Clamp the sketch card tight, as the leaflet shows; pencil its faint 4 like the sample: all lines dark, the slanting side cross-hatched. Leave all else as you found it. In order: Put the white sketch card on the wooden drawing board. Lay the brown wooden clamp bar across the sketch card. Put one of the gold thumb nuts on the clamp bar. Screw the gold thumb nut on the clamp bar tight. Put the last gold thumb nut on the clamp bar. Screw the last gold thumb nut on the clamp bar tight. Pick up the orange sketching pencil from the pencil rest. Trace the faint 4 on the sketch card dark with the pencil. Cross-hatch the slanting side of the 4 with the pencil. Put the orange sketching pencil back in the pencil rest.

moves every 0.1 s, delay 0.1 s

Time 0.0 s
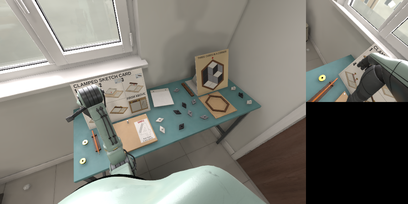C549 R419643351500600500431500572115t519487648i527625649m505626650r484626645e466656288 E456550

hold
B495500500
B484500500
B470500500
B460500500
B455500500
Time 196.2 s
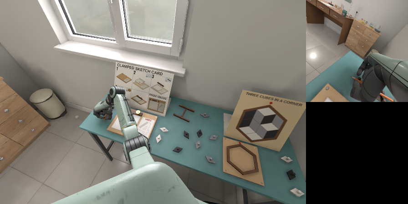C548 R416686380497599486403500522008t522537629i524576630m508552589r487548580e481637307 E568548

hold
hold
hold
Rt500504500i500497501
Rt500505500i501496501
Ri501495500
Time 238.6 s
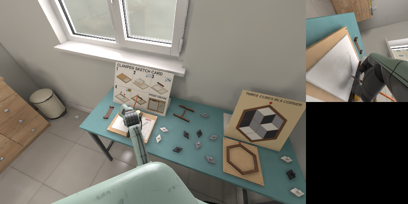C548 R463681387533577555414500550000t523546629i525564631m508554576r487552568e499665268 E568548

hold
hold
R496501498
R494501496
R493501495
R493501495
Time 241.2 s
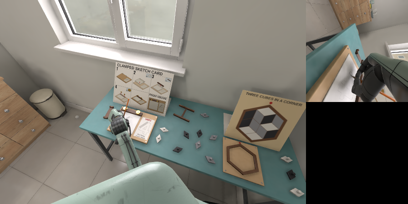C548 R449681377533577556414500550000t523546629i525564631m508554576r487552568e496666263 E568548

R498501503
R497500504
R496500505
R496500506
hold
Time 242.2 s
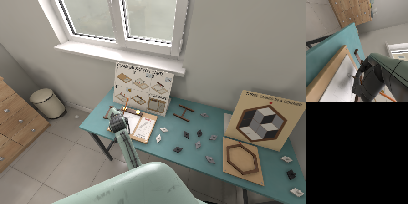C548 R448681380532577555414500550000t523546629i525564631m508554576r487552568e495665265 E568548

R510497494
R519498490
R524499487
R519501490
R510502495
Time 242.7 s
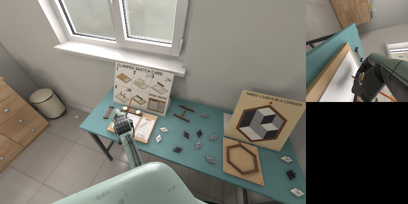C548 R455679375532577556413500550000t523546629i525563631m508554576r487552568e499667260 E568548

R503504499
R500505500
R500504500
R499501500
R497501501
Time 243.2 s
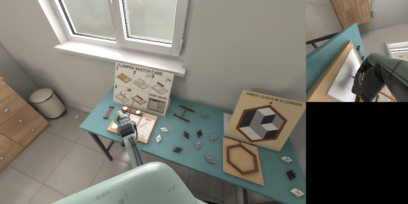C548 R458681374532577556414500550000t523546629i525563630m508554576r487552568e500667258 E568548

R494501502
R493500503
R493500503
R493500502
R494500502
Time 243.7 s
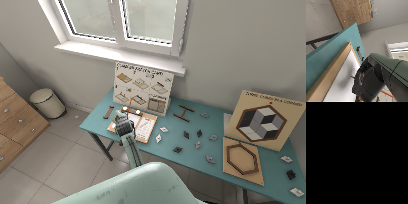C548 R455681375532577555414500550000t522546629i525563630m508554576r487552568e499667260 E568548

hold
R499500501
hold
hold
R500498500
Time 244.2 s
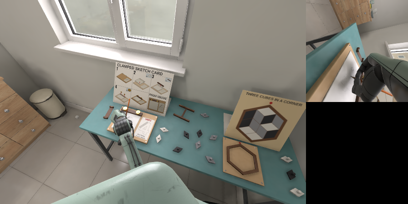C548 R453681376532577555414500550000t522546629i525562629m508554576r487552568e498667261 E568548

R501495499
R507495497
R513498495
R512500496
R507501498
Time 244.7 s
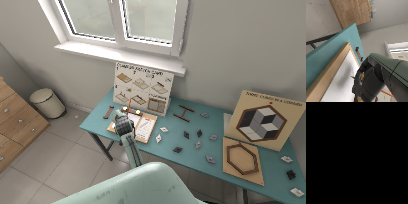C548 R456680375532577556414500550000t522546629i525562630m508554576r487552568e499667260 E568548

R502503499t503516492i504483486
R500505500
R500504500
R500501501
R498500503
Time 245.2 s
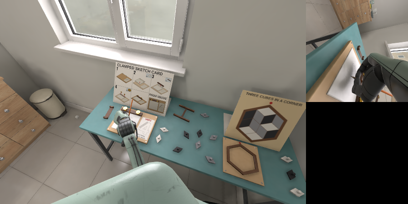C548 R458681374532577555414500550000t522546629i525562630m508554576r487552568e500667258 E568548

R496500505
R496500506
R496500505
R498500503
hold
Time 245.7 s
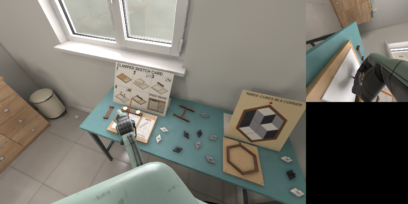C548 R456681377533577555414500550000t522546629i526563630m508554576r487552568e499667261 E568548

R500500500
hold
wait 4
R499500500
R498500500
R497499501i504483487
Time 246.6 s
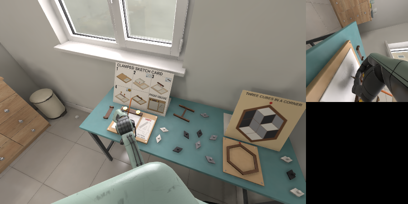C548 R456681377532577555414500550000t522546629i525563630m508554576r487552568e499667261 E568548

R497499501
hold
hold
hold
R500498500
R500496500
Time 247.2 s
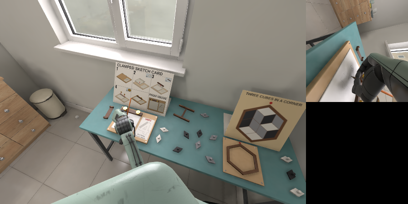C548 R455681377532577555414500550000t522546629i525563630m508554576r487552568e498667261 E568548

R503496499t504517491
R505498498
R504502498
R501505499
R500504500
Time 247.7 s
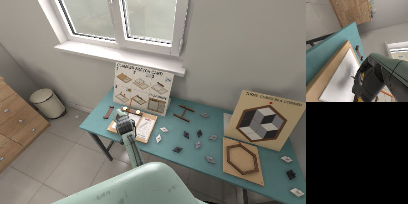C548 R456680377532577556414500550000t522546629i525563630m508554576r487552568e499667261 E568548

R500501501
R501500503
R502500506
hold
hold
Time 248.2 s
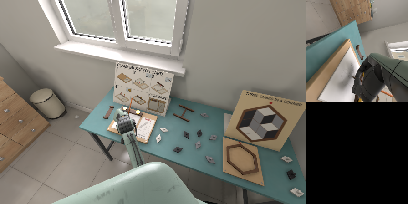C548 R457681378532577555414500550000t522546629i525563630m508554576r487552568e499667262 E568548

hold
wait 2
R501497501
R501495499
R502495493
R503497488
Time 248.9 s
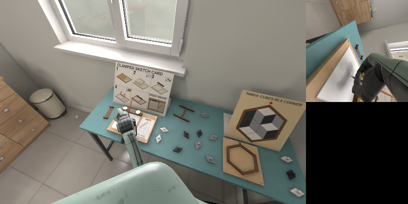C548 R457680378532577556414500550000t522546629i525563630m508554576r487552568e499666262 E568548

R502500490
R501502494
R501503498
R500505500
R500504500i504483488
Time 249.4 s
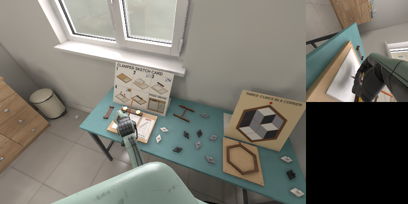C548 R458680374532577556414500550000t522546629i525563630m508554576r487552568e500667258 E568548

R500501500
R501500503
R502500505
R502500506
R502500507
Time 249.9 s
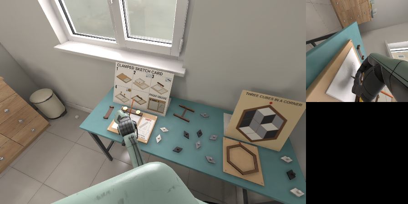C548 R458681376532577555414500550000t522546629i525563630m508554576r487552568e500667259 E568548

R502500507
R502500506
R503500506
R503500506
R502500506
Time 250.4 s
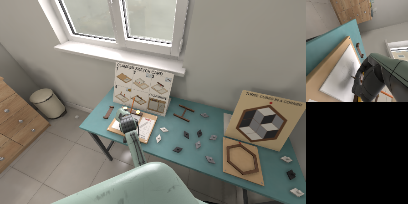C548 R460681379532577555414500550000t522546629i525563630m508554576r487552568e500667262 E568548

R502500505
R502500503
hold
R499500500
hold
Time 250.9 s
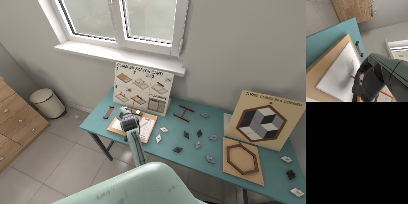C548 R461681381532577555414500550000t522546629i525563630m508554576r487552568e500666263 E568548

R497500498
R495500496
R495500496
R495500496
R495500496
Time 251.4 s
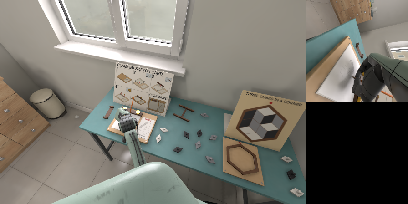C548 R458681380532577555414500550000t522546629i525563630m508554576r487552568e499666263 E568548

R495500496
R495500496
R495500496
R495500496
R495500496
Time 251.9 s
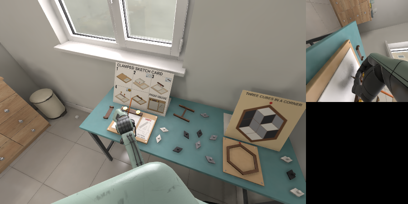C548 R456681377532577556414500550000t522546629i525563631m508554576r487552568e499667261 E568548

R495500496
R495500496
hold
hold
hold
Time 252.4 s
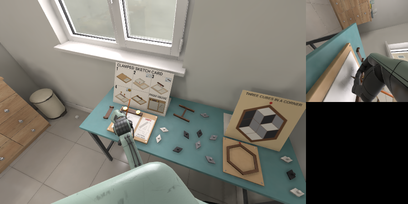C548 R453681376532577555414500550000t522546629i525563631m508554576r487552568e498667261 E568548

R500501500
Rt505517490
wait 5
R500498500
R501496499
R506496498
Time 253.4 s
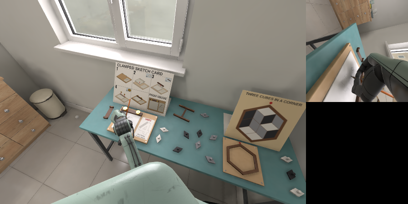C548 R453681376532577555414500550000t522546629i525563631m508554576r487552568e498667261 E568548

R511497496
R510499497
R506501498
R502503500
R500505500
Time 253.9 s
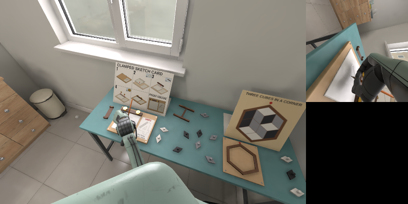C548 R457680374532577556414500550000t522546629i525563631m508554576r487552568e500667259 E568548

R500504500
hold
R501501503
R502501506
R503501507
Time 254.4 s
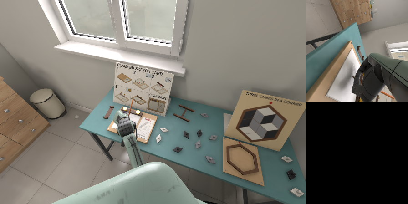C548 R457681375532577555414500550000t523545629i525563631m508554576r487552568e500667259 E568548

R503501507
R503501507
R502501506
R502501506
R503501507
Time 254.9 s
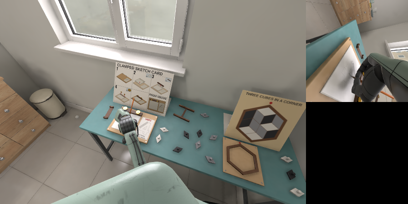C548 R459681378532577555414500550000t523545629i525563631m508554576r487552568e500667261 E568548

R503501507
R502501506
R502501504
R501501502
hold
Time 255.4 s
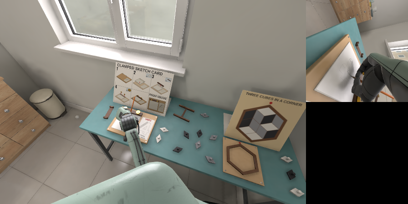C548 R460681381532577555414500550000t523545629i525563631m508554576r487552568e499666264 E568548

R499501500
R497501498
R496501497
R495501496
R494501495
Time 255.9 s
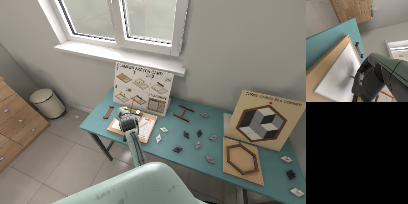C548 R459681381532577555414500550000t523545629i525563631m508554576r487552568e499666263 E568548

R494501495
R494501495
R494501495
R494501495
R494501495
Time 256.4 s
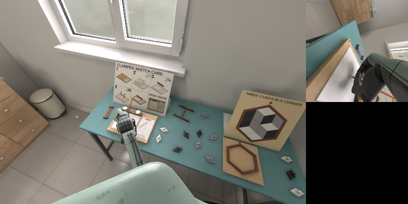C548 R456681378532577555414500550000t523545629i525563631m508554576r487552568e498666262 E568548

R494501496
R494501496
R495501495
R497501497
hold
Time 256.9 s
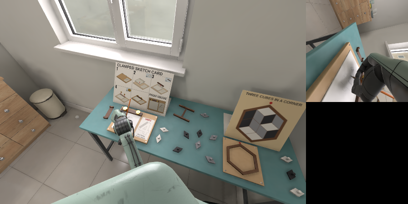C548 R453681376532577555414500550000t523545629i525563631m508554576r487552568e498667261 E568548

R499501499
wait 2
R499499499
R500497499
R507496498
R513497496
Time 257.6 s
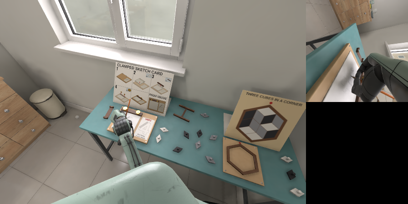C548 R453681376532577555414500550000t523545629i525563631m508554576r487552568e498667261 E568548

R511499496
R506501498
R502503499
R500505500
R500504500
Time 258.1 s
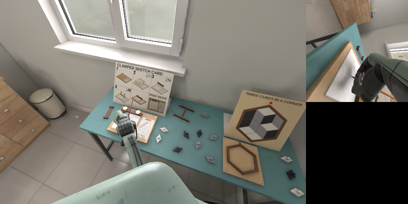C548 R457681374532577556414500550000t523545629i525563631m508554576r487552568e500667259 E568548

R500502500
R498502503
R496501505
R496501506
R496501506
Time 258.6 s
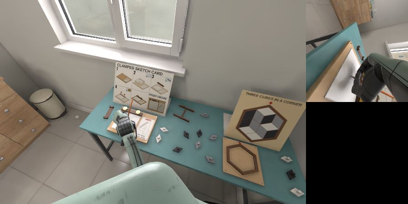C548 R457681376532577555414500550000t523545629i525563631m508554576r487552568e499667260 E568548

R498501504
hold
hold
R499501500
R498501501
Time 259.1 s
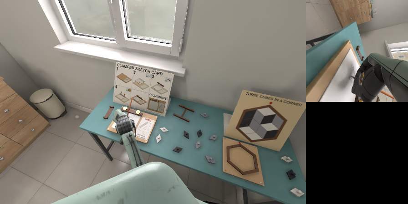C548 R456681377532577555414500550000t523545629i525563631m508554576r487552568e499667261 E568548

R497501501
R497501501
hold
hold
hold
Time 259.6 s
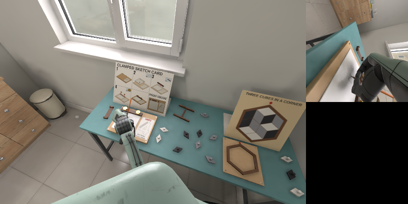C548 R455681377532577555414500550000t523545629i525563631m508554576r487552568e498666262 E568548

R499499500
R500497500
R502497500
R504498499
R504502499
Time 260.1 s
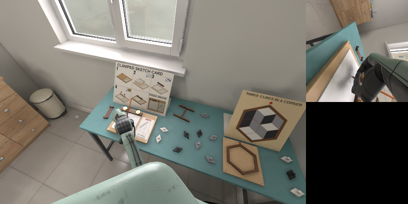C548 R455680377532577555414500550000t523545629i525563631m508554576r487552568e498666262 E568548

R502504499
R500503500
hold
R501502503
R502502506
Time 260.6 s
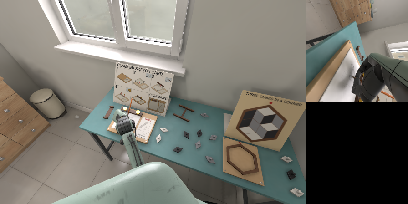C548 R456681377532577555414500550000t523545629i525563631m508554576r487552568e499667261 E568548

hold
R501501503
hold
hold
R501499501
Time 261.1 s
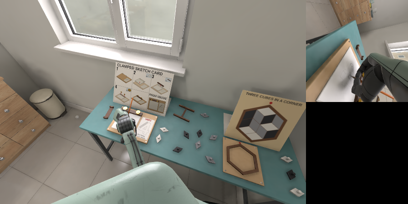C548 R456681379532577555414500550000t523545629i525563631m508554576r487552568e499666262 E568548

R500497500
R499496495
R498497487
R497498478
R497499472
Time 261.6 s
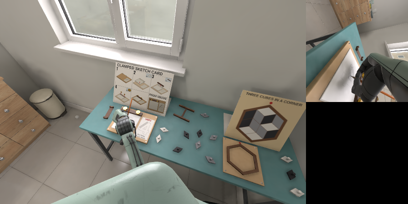C548 R456680375532577556414500550000t523545629i525563631m508554576r487552568e499667260 E568548

R497501478
R498502489
R500504497
R500505500
hold
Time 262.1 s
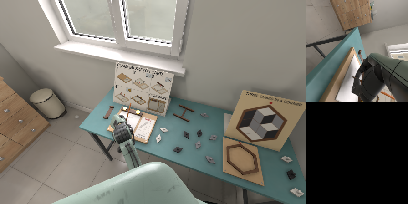C548 R455681367532577556414500550000t523545629i525563631m508554576r487552568e501668253 E568548

R499502500
R498502503
R496501505
R496501506
R496502506
